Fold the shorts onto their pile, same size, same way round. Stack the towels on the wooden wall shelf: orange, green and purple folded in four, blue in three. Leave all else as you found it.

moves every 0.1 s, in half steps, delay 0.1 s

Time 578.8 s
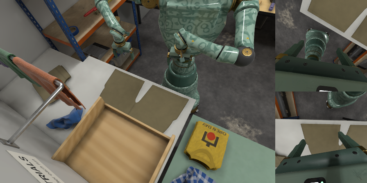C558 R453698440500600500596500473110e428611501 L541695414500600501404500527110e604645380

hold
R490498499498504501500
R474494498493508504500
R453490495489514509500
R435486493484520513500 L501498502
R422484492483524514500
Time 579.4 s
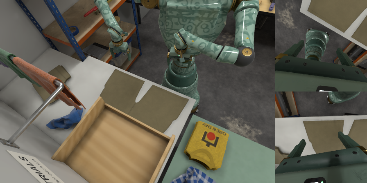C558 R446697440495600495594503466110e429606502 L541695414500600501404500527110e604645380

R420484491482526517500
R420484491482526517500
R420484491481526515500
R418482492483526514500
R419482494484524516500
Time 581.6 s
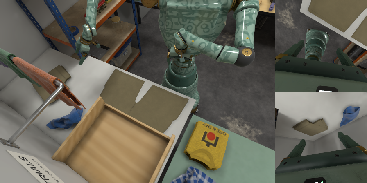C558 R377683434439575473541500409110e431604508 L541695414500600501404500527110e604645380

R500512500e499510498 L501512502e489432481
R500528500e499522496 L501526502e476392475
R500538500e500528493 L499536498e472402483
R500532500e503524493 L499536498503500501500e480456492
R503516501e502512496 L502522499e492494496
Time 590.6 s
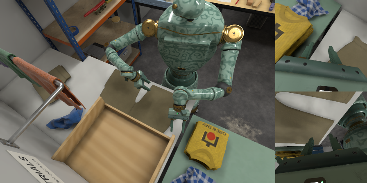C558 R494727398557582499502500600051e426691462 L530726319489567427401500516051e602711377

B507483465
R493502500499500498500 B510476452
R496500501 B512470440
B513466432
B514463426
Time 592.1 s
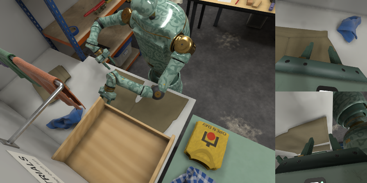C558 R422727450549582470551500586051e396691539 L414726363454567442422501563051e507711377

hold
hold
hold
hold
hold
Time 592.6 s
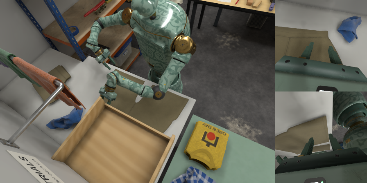C558 R423727450549582471551500586051e396691538 L415726362454567442422500563051e507711376

R502500499 L488500489
R504502495 L473502477502498499500
R504506492 L457506464502496499500
R503512491 L447512454503494498500
R504522492 L444522449503494498500
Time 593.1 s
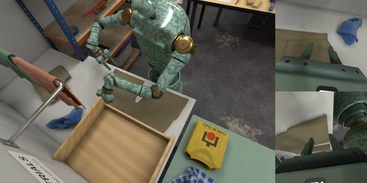C558 R423728449549582471551500586051e396692537 L410727358455568442421500562051e503708377

R504532492 L447532449503494498500
R504542495 L457542450502494499500
R503550498 L466548453503496501500
R502548499 L478546464
R500538500 L488538479
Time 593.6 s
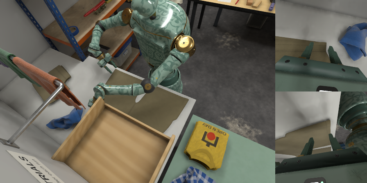C558 R424737447550582471551500586051e398697536 L397737345460571442418500557051e491698383

R500520500 L497522492
R501508502 L499508498
R501500502
hold
hold
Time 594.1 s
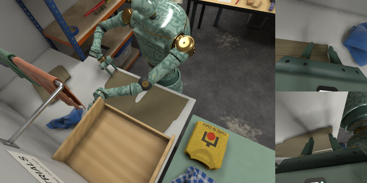C558 R424743447549582471551500586051e399699536 L395742342459571442418500557051e489696385

hold
hold
R503496501
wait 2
R500500500
hold
L501500502
R501502502 L501502502
R501504502 L500504500
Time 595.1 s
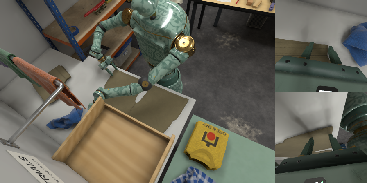C558 R424742447549582471551500586051e399699536 L395742342460571442418500557051e489696385

R500504500 L500506500
R500504500 L500506500
R500504500 L501506502
R501504502 L501504502
R501504502 L500504500
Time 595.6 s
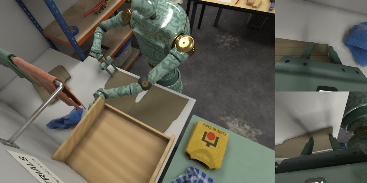C558 R424744447549582471551500586051e399700536 L395744342460571442418500557051e489696386

R501504502 L502506499
R500504500 L500506500
R500506500 L500506500
L500506500
R500504500
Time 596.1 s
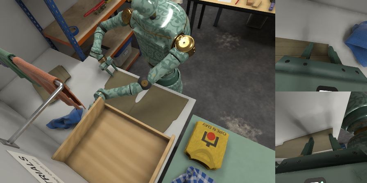C558 R424745447549582471551500586051e399700536 L395745342459570442418500557051e488696387

hold
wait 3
R498502501
R498504501
hold
R499504498501500502492 L502506499502500499493
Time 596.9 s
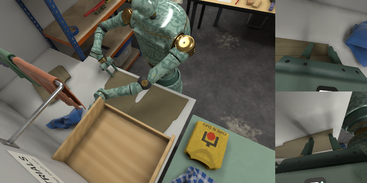C558 R424746447550582470551500586051e400701536 L395745342460570442418500557051e488696387

R498504497 L505506497
R497504495500500500493 L507506496503500501493
R496504493 L507506496
R496504493500500500494 L507506496500498500494
R496504493 L508508494
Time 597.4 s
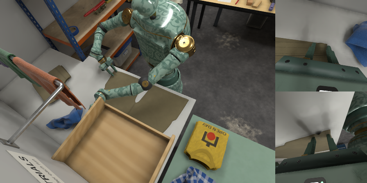C558 R423746446550582470551500586037e400701535 L396745341459571442418500557037e489697386

R496504493501500502493 L507506493502500499493
R496504493 L509506492
R496504493501500502494 L509506492502500499494
R496504493 L510506493
R496504493500500500493 L509508492500498500494
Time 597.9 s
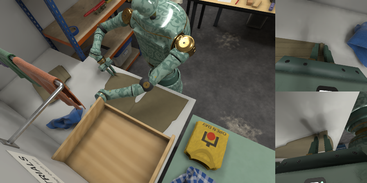C558 R422746445549582471551500586018e399701534 L397745340459571442418500557018e491698384

R496506493 L509506492
R496504493500500500496 L509508492502500499495
R496504493 L509508492
R497506492501500502495 L509508492
R497506492 L509508492
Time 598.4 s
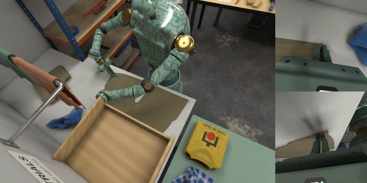C558 R421746443550582471551500586003e399702532 L399745339459571442418499557008e493700382

R496504493 L507506493
hold
L505508497
hold
R501506497
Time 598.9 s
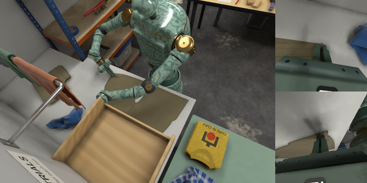C558 R421746442550582471551500586003e399702531 L400745339459571442418499557008e493700382

hold
hold
R503492498 L504498495
R505478497 L506488494
R510456493 L508474494500498500500
R514442493 L509464496499498503500
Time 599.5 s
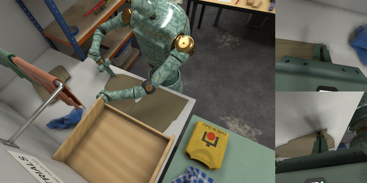C558 R421743441549582471551500586003e398701531 L400744338460571442418500557008e494700381

R519436492499498503500 L508462494499498506500
R521438491501496502500 L508466494498496508500
R521438488502494503500 L510468493499496510500
R523440487502494503500 L512468492499496510500
R524440486502494503500 L512470492499496510500
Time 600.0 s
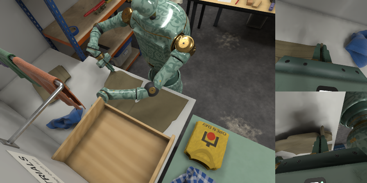C558 R427725438547584473548501588003e393694524 L403734336456568441416494554008e499701376

R526440485501496502500 L512470492498496511500
R528442484501496502500 L513470494499496513500
R528444484502496503500 L514472493499496510500
R529444483502494503500 L514474493499496510500e520502484
R531446482502494503500 L516476492499496510500
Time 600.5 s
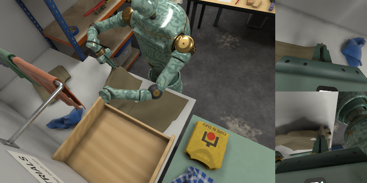C558 R433711435546586476545501589003e390688516 L406727335453564439415487552008e503703374

R532446479502496503500 L518476491499496510500
R532446479501496502500 L519478492499496510500
R533448478501496502500 L519478492499496510500
R535450477502496503500 L519482492499496510500
R537452476502496503500 L521484491499496510500
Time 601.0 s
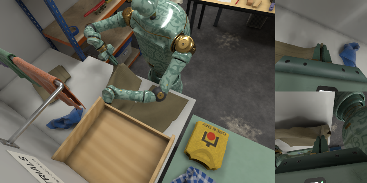C558 R441697429545587480541500591003e389679503 L410721333449559437415479549008e508705370

R537452476501496502500 L521486491499498510500
R538454474499496503500 L521486491499498510500
R538456474499496503500 L522490490499496510500
R533464478501496502500 L518492491498496508500
R523474484501498502500 L513494494499498506500
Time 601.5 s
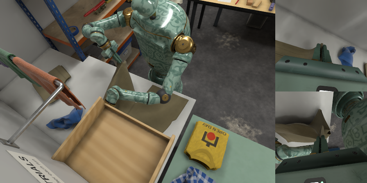C558 R451686422542589482538500592003e390668489 L416719330446554435416472546008e515707368

R513486494 L506498498
hold
hold
hold
B500501499
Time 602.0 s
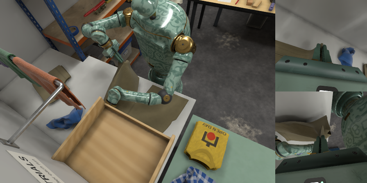C558 R453683421542589483538500593003e392665485 L417718329446553435416471546008e517708367

B498507497
B495516493
B493526488
R506498498 B491534484
B489541481
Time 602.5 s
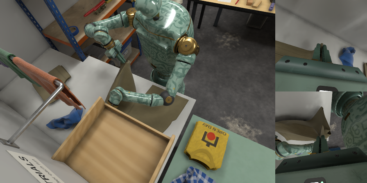C558 R458683419542589482540500592003e397665484 L420718328444553436417471548008e520708364

B487548478
B486553475
B485555474
B485556474
B485555475
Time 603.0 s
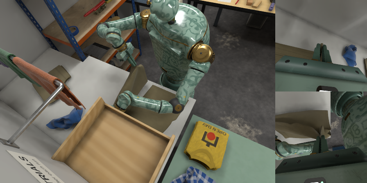C558 R478684409540589478548500588003e425665480 L431718323438553442422471556008e535708348

B486553475
B487549477
B488543480
B490536484
B492527487
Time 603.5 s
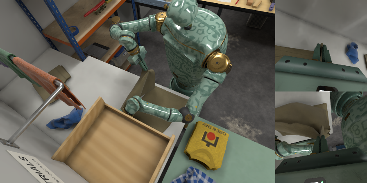C558 R494683400538589475555500584003e446665475 L440718317434553447427471562008e545708335

B495518491
B498509496
hold
B500500500
B499501499
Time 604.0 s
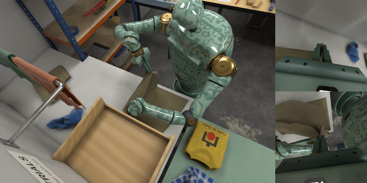C558 R496684398538589474556500583003e450665473 L442718316433553448428471563008e547708332

B499503499
B499504498
B499505498
B498506497
B498507497
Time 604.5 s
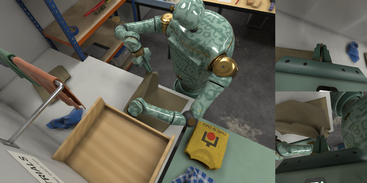C558 R497684397537589474557500582003e452665473 L442718316433553449428471563008e548708331

B498507497
B498508496
B497508496
B497509496
B497509496
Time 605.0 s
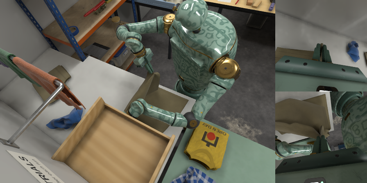C558 R500684395537589474558500582003e456665472 L444718315432553450429471564008e550708328

B497510495
B497510495
B497511495
B497511495
B497511495
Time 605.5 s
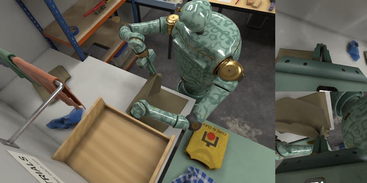C558 R503684393537589473559500581003e459665470 L446718314431553451430471566008e551708326

B497511495
B497511495
B497510495
B497510495
B497510495
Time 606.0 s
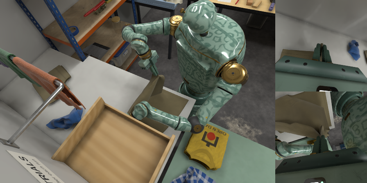C558 R507684390536589472561500579003e464665469 L447718312430553452432471567008e553708322

B497510496
B498509496
B498508496
B498508496
B498508497
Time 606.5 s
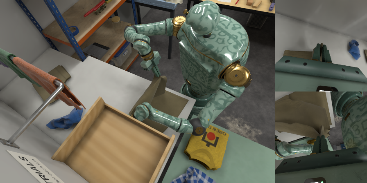C558 R510684388536589472562500578003e469665467 L449718311430553453433471568008e555708319

B498507497
B498506497
B498505497
B499504498
B499503499
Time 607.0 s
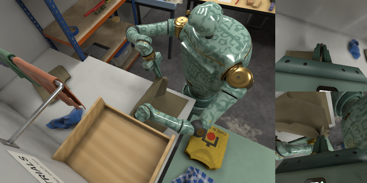C558 R512683387535589471563500578003e472665466 L450718310429553454433471569008e557708317

hold
B500501499
hold
hold
hold
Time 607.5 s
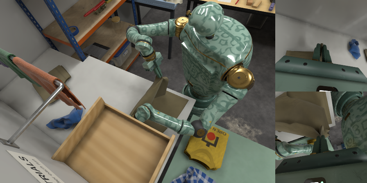C558 R512684386535589471563500578003e472665466 L450718310429553454434471569008e557708317

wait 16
R493492504 L499496503
R487486509 L498494504
R476478514 L496492505
R467474519 L493490507
R462478523501498502500 L489490509500498500500
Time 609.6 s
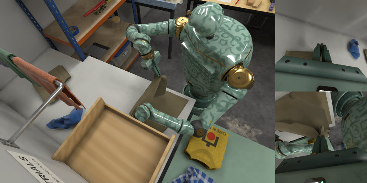C558 R509681388535589471563500578003e472664468 L450718311429553454434471569008e556708317

R459484525502496503500 L489490512500496500500
R456490524504494507500 L489490509500494500500
R457492526506492508500 L488490508500492500500
R457494526507490510500 L485490510500490500500
R456496527507490510500 L483492511498490501500
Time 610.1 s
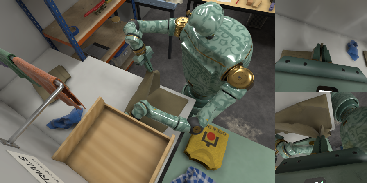C558 R498678394533591475559500580003e472660473 L447715313431554451431471566008e552706321

R455498530507490510500 L483492511498490501500
R458498528506490508500 L483494511500490500500
R467498522504492507500 L488494511500492500500
R475498517503494505500 L491496508500494500500
R487498509 L495496503
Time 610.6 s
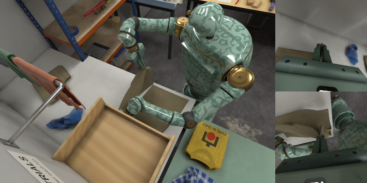C558 R486677401528594483552500585003e473657477 L442714316436553445425471560008e545703328

R497498502501500502500
hold
hold
hold
hold
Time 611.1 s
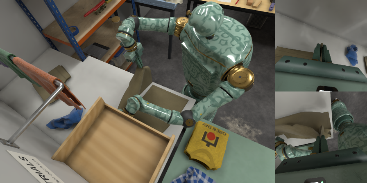C558 R485677402527595484551500586003e473656477 L441714316436553444424471559008e544703329

hold
hold
hold
hold
hold
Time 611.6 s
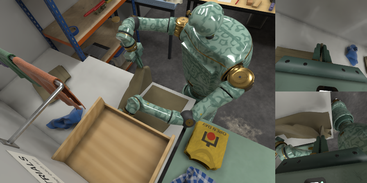C558 R485677402527595484551500586003e473656477 L441714316436553444424471559008e544703329

hold
hold
hold
hold
hold
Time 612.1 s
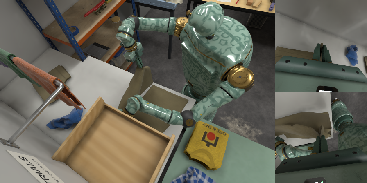C558 R485677402527595484551500586003e473656477 L441714316436553444424471559008e544703329

hold
hold
hold
hold
hold
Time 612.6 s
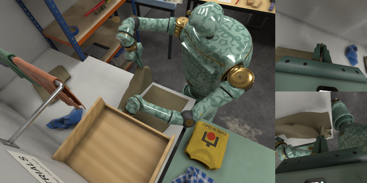C558 R485677402527595484551500586003e473656477 L441714316436553444424471559008e544703329

hold
hold
hold
hold
hold
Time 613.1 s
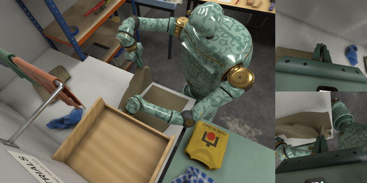C558 R485677402527595484551500586003e473656477 L441714316436553444424471559008e544703329

hold
hold
hold
hold
R498508504
